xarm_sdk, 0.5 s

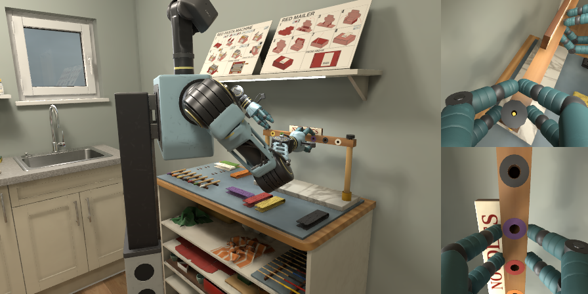R 599 184 1146, 86 50 1, 1 0 -100, 21, tips 19 -18 131, 19 19 131, -19 19 131, -19 -18 130. L 515 396 1189, 62 -43 -66, -57 -82 0, 0, tips 19 10 127, 19 -3 124, -19 -20 130, -19 21 130. Base. Camera -85 -911 1368, 25 95 -20, 96 -26 -2
right.set_servo_cartesian([599.1, 183.9, 1146.1, -89.3, -0.2, -59.8])
right.set_gripper_position(157)
right.move_thumb(18.8, -18.0, 130.9)
right.move_index(18.6, 18.8, 130.6)
right.move_middle(-18.6, 18.7, 130.6)
right.move_ring(-18.6, -18.1, 130.3)
left.set_servo_cartesian([514.8, 395.6, 1189.1, 179.7, -48.9, -34.9])
left.set_gripper_position(0)
left.move_thumb(18.6, 9.7, 126.7)
left.move_index(18.6, -3.1, 124.2)
left.move_middle(-18.6, -20.2, 129.9)
left.move_ring(-18.6, 20.5, 130.4)
base.move(0.0, 0.0, 0.0)

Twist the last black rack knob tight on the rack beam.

right.set_servo_cartesian([601.4, 184.3, 1141.7, -89.6, -0.3, -59.8])
right.set_gripper_position(46)
right.move_thumb(18.8, 13.9, 113.8)
right.move_index(19.6, -26.1, 98.7)
right.move_middle(-17.6, -25.3, 100.6)
right.move_ring(-17.6, 28.0, 92.3)
left.set_servo_cartesian([515.6, 396.3, 1188.1, 179.9, -49.1, -46.8])
left.set_gripper_position(217)
left.move_thumb(18.6, 25.4, 130.8)
left.move_index(18.6, -24.2, 130.7)
left.move_middle(-18.6, -23.5, 130.8)
left.move_ring(-18.6, 23.6, 130.2)
base.move(-0.1, 0.0, 0.0)
